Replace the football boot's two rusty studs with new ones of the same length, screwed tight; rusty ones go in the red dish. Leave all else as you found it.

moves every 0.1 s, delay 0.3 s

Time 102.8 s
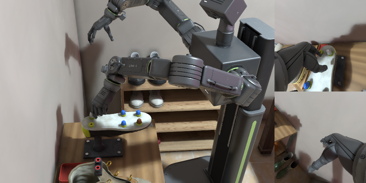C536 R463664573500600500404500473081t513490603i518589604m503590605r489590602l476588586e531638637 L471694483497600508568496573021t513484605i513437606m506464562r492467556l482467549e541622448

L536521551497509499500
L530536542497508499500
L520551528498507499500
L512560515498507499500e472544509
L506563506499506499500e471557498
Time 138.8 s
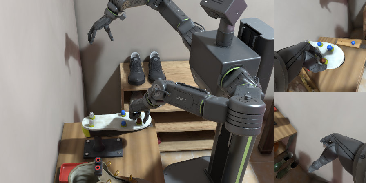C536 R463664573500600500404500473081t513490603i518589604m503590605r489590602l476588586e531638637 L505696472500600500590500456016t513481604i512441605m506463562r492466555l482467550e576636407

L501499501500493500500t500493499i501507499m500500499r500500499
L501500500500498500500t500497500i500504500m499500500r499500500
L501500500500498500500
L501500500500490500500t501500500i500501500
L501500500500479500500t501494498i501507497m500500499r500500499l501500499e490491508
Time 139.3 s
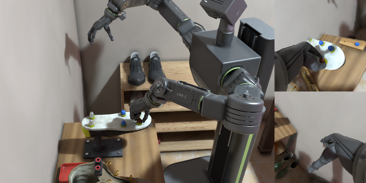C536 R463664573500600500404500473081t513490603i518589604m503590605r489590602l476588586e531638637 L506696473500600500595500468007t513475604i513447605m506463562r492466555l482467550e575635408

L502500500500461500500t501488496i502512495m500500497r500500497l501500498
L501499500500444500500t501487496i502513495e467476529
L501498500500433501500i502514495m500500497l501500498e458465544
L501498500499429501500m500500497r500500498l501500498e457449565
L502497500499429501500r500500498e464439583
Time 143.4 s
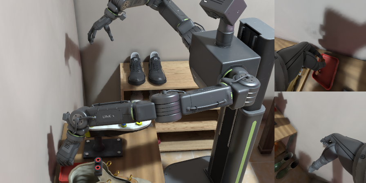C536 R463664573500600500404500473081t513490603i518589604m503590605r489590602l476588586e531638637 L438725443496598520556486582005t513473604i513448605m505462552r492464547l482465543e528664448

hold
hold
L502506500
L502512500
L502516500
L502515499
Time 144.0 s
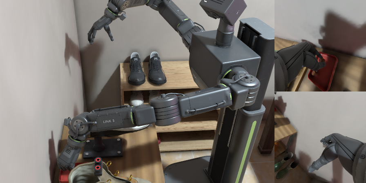C536 R463664573500600500404500473081t513490603i518589604m503590605r489590602l476588586e531638637 L438729443496598520556486582005t513473604i513448605m505462552r492464547l482465543e528665449

L502512499
L502507499
hold
L502501500
hold
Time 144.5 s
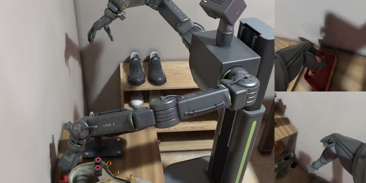C536 R463664573500600500404500473081t513490603i518589604m503590605r489590602l476588586e531638637 L438734443496598520556486582005t513473604i513448605m505462552r492464547l482465543e527669450

hold
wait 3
L503498500
hold
hold
hold
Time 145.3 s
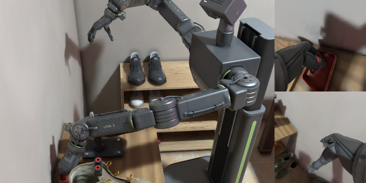C536 R463664573500600500404500473081t513490603i518589604m503590605r489590602l476588586e531638637 L438736443496598520556486582005t513473604i513448605m505462552r492464547l482465543e527670451

hold
Lt501494498i501507498
Lt500501500i500501500
L502498499i500499500
L502495499t500501500i500498500
L502484500t500501500i500498500
L503470500500501500500t500502500i500497500
L503452500499502500500t500508500i500492500m500501504r500500502l500501502
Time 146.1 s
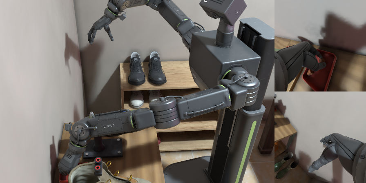C536 R463664573500600500404500473081t513490603i518589604m503590605r489590602l476588586e531638637 L438735443496598520556486582008t512475604i513447605m505462552r492464547l482465543e528670450

L502439500m500500505r500501503l501502503
L502431500498503500500t500506500m500500505r500502506l501502505e505462495
L503429501498504500500t500503500m500500505l500500503e504462498
L506429504498504500500i500499500m500501504r500500503l500500503e507461498
L511432509498504500500m500501504r500500502
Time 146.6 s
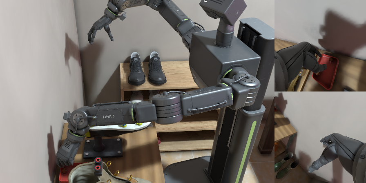C536 R463664573500600500404500473081t513490603i518589604m503590605r489590602l476588586e531638637 L438719443496598519557487581018t512482604i513439605m505463556r492465550l482467545e529661446

L523443521498505500500r500500502l501501502
L535457533498505500500l500500501
L544475542497505500500l500500501e524463482
L549488547497505500500e522468486
L552497549497505500500e519473491
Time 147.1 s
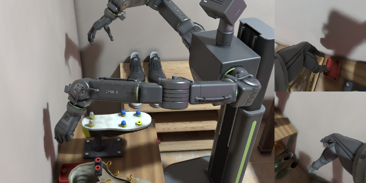C536 R463664573500600500404500473081t513490603i518589604m503590605r489590602l476588586e531638637 L442692448496599516562490578020t512484604i513437605m505464562r492466555l482467549e533644443

L552499551498506499500e517472499
L553500551498506499500e514470507
L553501551497506499500e512470513
L553501551497506499500e511467521
L552501550497506499500e509470524
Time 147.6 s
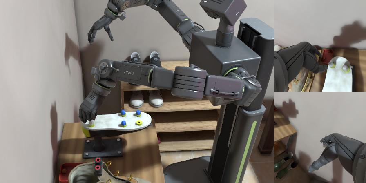C536 R463664573500600500404500473081t513490603i518589604m503590605r489590602l476588586e531638637 L464687469496599511569494572020t512484604i513437605m505464562r492466555l482467550e544627438

L552501550497506498500e508472527
L552501550498505498500e509471534
L552501551498505499500e508472537
L552503551498505499500e506477538
L551509549498505499500e501485538
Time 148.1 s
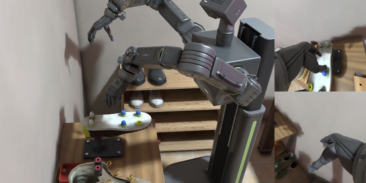C536 R463664573500600500404500473081t513490603i518589604m503590605r489590602l476588586e531638637 L485687490498600507575497567020t512484604i513437605m505464562r492466555l482467550e548614448

L548518546498505499500
L539535537498505498500
L527551526498505498500e469526527
L516563514498504499500e456547512
L508568506499504499500e451564500
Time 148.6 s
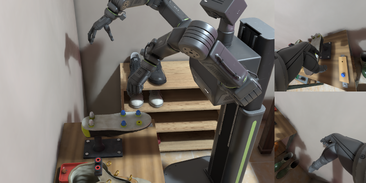C536 R463664573500600500404500473081t513490603i518589604m503590605r489590602l476588586e531638637 L503691508498600503578500562020t512484604i513437605m505464562r492466555l482467550e550607460

L503568502499504500500e454573494
L502564501e463570495
L502554500e475556500
L502542500500501500500e484542501
L502527499e491526501
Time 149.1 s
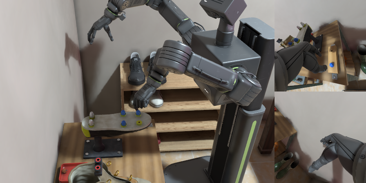C536 R462664573500600500404500473081t513490603i518589604m503590605r489590602l476588586e531638637 L508717513500600500582500557020t512484604i513437605m505464562r492466555l482467550e534625466

L501515498e496513501
L501507497e498506499
hold
L501501498
hold
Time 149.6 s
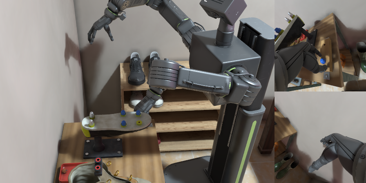C536 R463664573500600500404500473081t513490603i518589604m503590605r489590602l476588586e531638637 L508731513500600500583500556020t512484604i513437605m505464562r492466555l482467550e527642466

hold
hold
hold
hold
L500500499
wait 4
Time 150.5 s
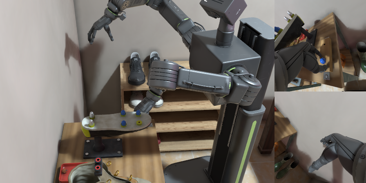C536 R463664573500600500404500473081t513490603i518589604m503590605r489590602l476588586e531638637 L508732512500600500583500556020t512484604i513437605m505464562r492466555l482467550e527643466

L501500500t501495500i500505500
L501501499t500490500i500510500
Lt500489500i500511500
Lt500495500i500506500
L501497500t501497499i501504499m500500499l500500499
L501493500t501492498i501509497m500500498r500500498l500500498
L501481500500499500500t501487496i502513495m500500497l501500498e505486498
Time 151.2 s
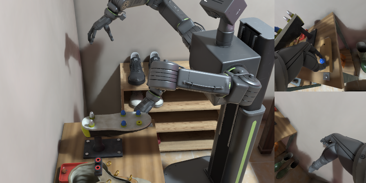C536 R463664573500600500404500473081t513490603i518589604m503590605r489590602l476588586e531638637 L508732512500600500583500556007t512475604i513447605m505464562r492466555l482467550e526643466

L501468499500498500500m500500497r500500497l501499498e510473497
L501451499500495500500t501486496i502512496m500500497l501499498e516460498
L501438499500491500500m500500497r500500498e523449501
L501431499500488500500r500500498l500500498e531439506
L502429498500486500500t501487496m500500497r500500498l500500498e537439508
